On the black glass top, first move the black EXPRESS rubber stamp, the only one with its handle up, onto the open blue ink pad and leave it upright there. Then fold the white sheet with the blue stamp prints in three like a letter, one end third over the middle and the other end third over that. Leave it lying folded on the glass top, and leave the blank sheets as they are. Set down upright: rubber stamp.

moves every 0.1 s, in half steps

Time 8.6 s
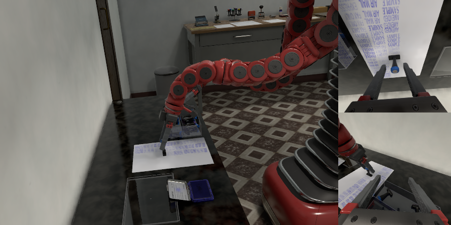C521 R487613561421542456452500588080e587603584 L475638514463593498507500400050e550571509

L501502499500502500460
L501500499500502500460
L501498499500500500460
L503498500500500500468
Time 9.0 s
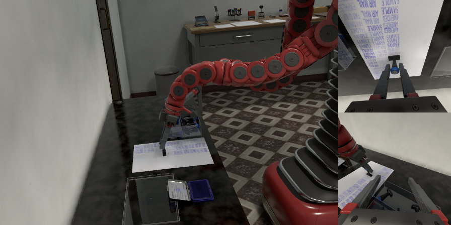C521 R487613561421542456452500588080e587603584 L475638514463593498506500400022e550571509

hold
hold
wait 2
L503482494
L505466490
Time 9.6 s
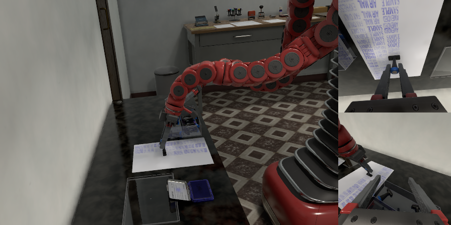C521 R487613561421542456452500588080e587603584 L476638514463593498506500400021e550571509

L508450485
L509446478
L514450465
L523458448
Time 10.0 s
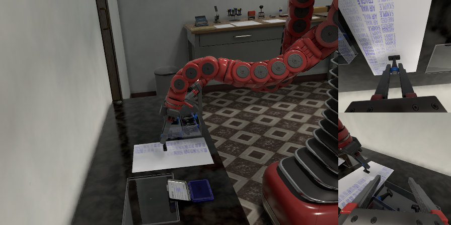C521 R487613561421542456452500588080e587603584 L477631511463593497506500400021e551570504

L533464425
L548472402
L559478384500500500500
L560482377
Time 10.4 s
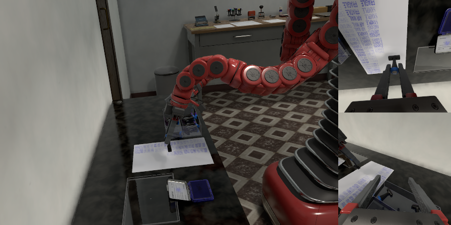C521 R487613561421542456452500588080e587603584 L483626498462593497506500400021e556571489

L564492376
L562496376e557500386
L560502374e561496393
L563510372
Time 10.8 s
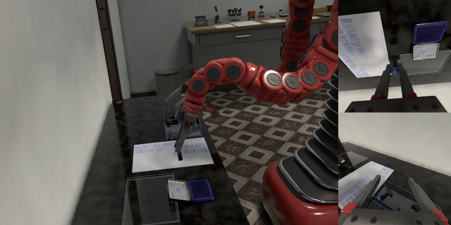C521 R487613561421542456452500588080e587603584 L492625479463593497506499400021e565572470

L562514370
L562518376e562518417
L556522390e553522434
L547524409
